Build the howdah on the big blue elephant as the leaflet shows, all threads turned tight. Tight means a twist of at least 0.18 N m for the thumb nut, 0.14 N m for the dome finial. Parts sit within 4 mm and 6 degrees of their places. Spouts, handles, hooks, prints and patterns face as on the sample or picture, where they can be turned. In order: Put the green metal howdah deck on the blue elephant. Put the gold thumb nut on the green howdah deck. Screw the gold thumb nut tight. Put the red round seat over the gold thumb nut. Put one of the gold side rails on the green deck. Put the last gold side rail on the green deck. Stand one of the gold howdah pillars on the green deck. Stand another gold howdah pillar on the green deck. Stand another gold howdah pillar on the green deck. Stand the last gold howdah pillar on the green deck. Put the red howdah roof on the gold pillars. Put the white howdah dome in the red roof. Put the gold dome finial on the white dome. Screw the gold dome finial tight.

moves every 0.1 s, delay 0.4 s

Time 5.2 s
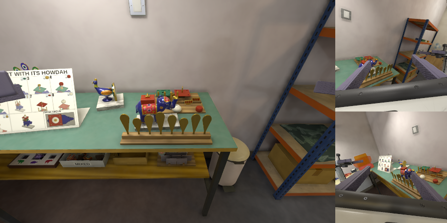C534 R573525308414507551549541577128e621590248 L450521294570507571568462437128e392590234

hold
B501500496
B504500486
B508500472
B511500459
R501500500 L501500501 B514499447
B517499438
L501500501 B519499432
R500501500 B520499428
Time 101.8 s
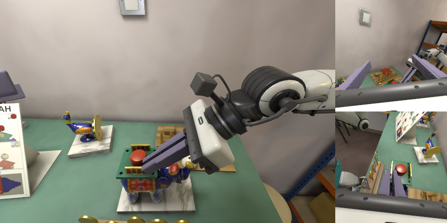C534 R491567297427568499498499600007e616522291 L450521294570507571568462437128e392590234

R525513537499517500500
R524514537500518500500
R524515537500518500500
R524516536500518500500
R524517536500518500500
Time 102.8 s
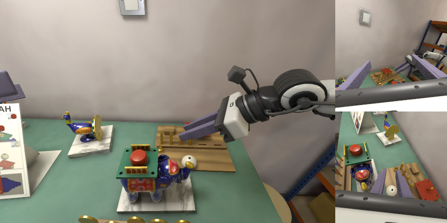C534 R516575332435567535547500588029e629533277 L450521294570507571568462437128e392590234

R511518522500507499500
R505518515
R501516509
R498512505
R498506502
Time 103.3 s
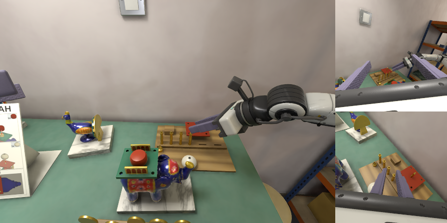C534 R525585348445567549567500574029e628534278 L450521294570507571568462437128e392590234

hold
hold
R498508502501500501500
R496516504
R495520505
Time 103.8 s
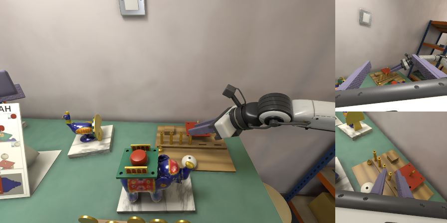C534 R525590351445567550567500574029e627535280 L450521294570507571568462437128e392590234

R495519505
R496515504
R497510502
R499505501
R500502501
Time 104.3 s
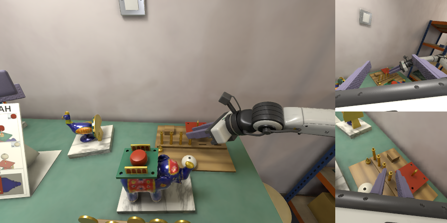C534 R523598353445566550567500574029e625537284 L450521294570507571568462437128e392590234

hold
hold
R500500500500500500471
hold
hold
hold
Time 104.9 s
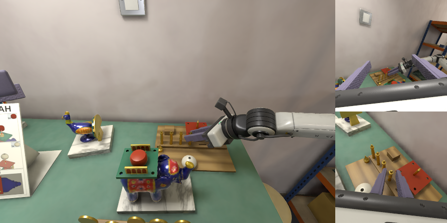C534 R522601354445566550567500574029e624538285 L450521294570507571568462437128e392590234

R500500500
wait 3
R500492500e499494500
R500482500
R498471499
R496465497
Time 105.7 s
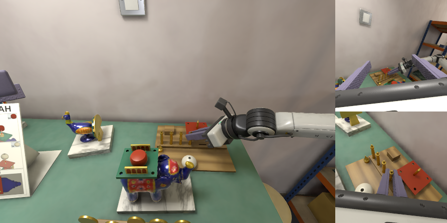C534 R522601354445566550567500574011e624538285 L450521294570507571568462437128e392590234

R491458493500499500500
R486453489500498500500
R482452486500497500500e495481503
R480454484500496500500
R476457481500496500500
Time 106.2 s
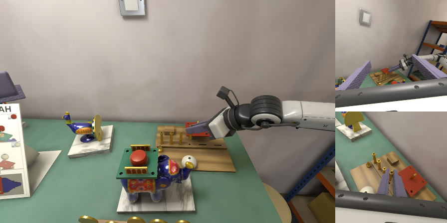C534 R521588353445567550567500574011e624533284 L450521294570507571568462437128e392590234

R472461479500496500500
R468468475500496500500
R464475472500496500500e479476513
R461483470500496500500e475475514
R459490468500496501500e472477514
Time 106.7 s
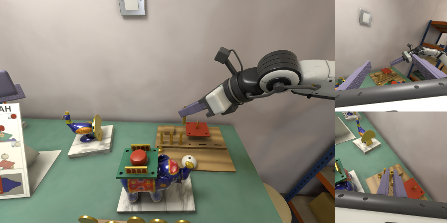C534 R510563344442567547563500578011e619522287 L450521294570507571568462437128e392590234

R458497468500496501500e469479515
R460500469500496501500e466481514
R464503471500497500500
R469506475500498500500
R478512483
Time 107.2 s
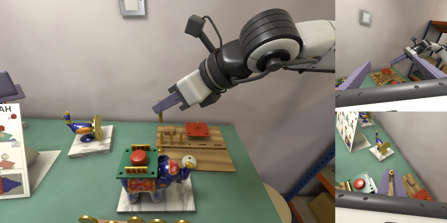C534 R490553328439567543557500582011e604510295 L450521294570507571568462437128e392590234

R487516490
R494516495
R498513498
R500508500
hold
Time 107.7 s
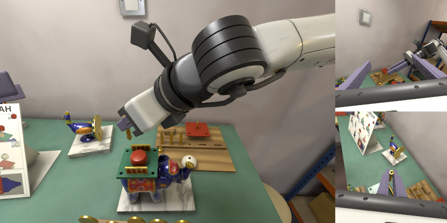C534 R474557315438567540554499584011e589504301 L450521294570507571568462437128e392590234

hold
hold
R500501500500499500500
R501503500e501500499
R501504500e501499499
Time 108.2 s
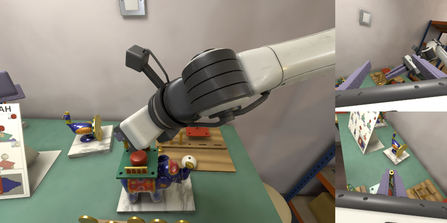C534 R473562314437567540554500584011e588506302 L450521294570507571568462437128e392590234

R500504500
R500504500
R500504500
R500504500
R500505499
R500505500
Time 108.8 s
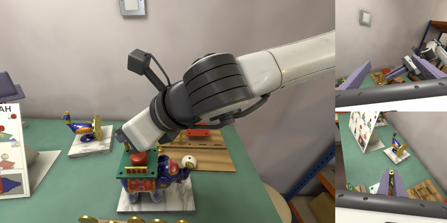C534 R473563314437567540553500585011e588506302 L450521294570507571568462437128e392590234

R500504500
hold
hold
R501502500499500500511
hold
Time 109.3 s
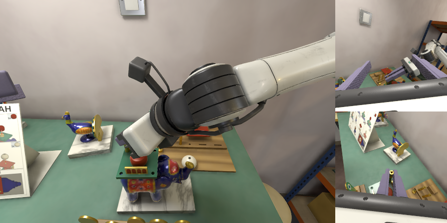C534 R473566314437567540553500585011e588508303 L450521294570507571568462437128e392590234

hold
hold
hold
hold
R502492498500500500507
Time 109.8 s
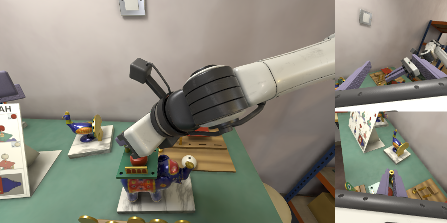C534 R473566314437567539553500585022e588508303 L450521294570507571568462437128e392590234

R505483497
R511476499
R518474503
R526482514e531503484
R533494525e536513484
R535508531
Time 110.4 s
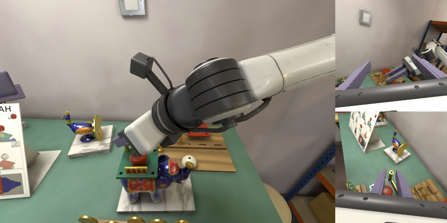C534 R475561313437567539553500585029e592506301 L450521294570507571568462437128e392590234

R534518531
R533524530
R532526529
R531528528
R530529527
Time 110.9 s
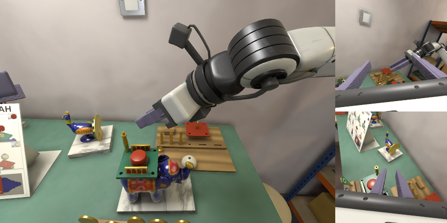C534 R490558324437567539553501585029e610515293 L450521294570507571568462437128e392590234

R528529526e514515488
R526528525
R522526522501501499500
R519525519
R511523515
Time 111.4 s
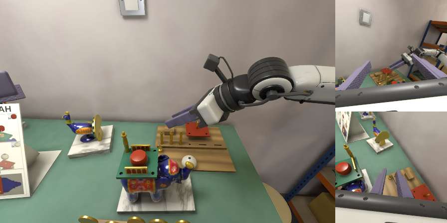C534 R507573340437567539553501585029e621528287 L450521294570507571568462437128e392590234

R505521510
R500517506500500500500
R497512503
R498506501
hold
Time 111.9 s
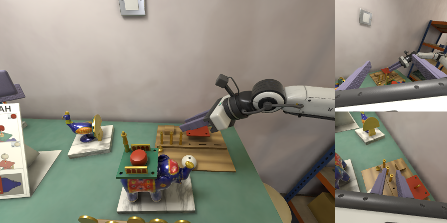C534 R516586350437567540553500585029e623533285 L450521294570507571568462437128e392590234

R500500500
hold
R499501501
R497508502
R495516503
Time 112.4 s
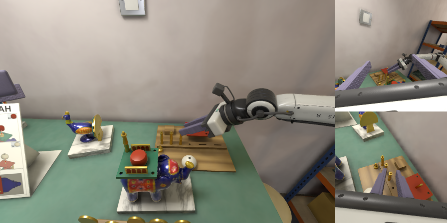C534 R516591351437567540553500585029e622533287 L450521294570507571568462437128e392590234

R494520504
R494518504
R496515503e495500506
R497511502
hold
hold
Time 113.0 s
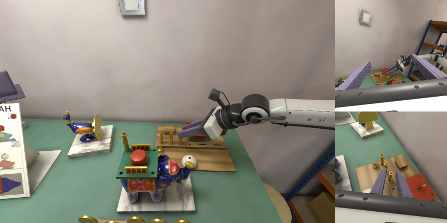C534 R514597353437567540553500585029e619535290 L450521294570507571568462437128e392590234

hold
hold
R500500500500500500471
hold
hold
hold
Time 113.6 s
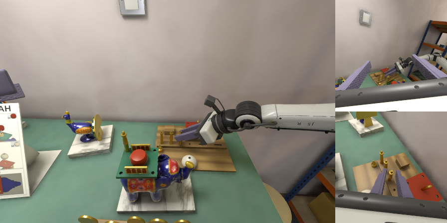C534 R512601354437567540553500585029e618535291 L450521294570507571568462437128e392589234

hold
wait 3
R500492500
R500482500
R498471498
R496463495
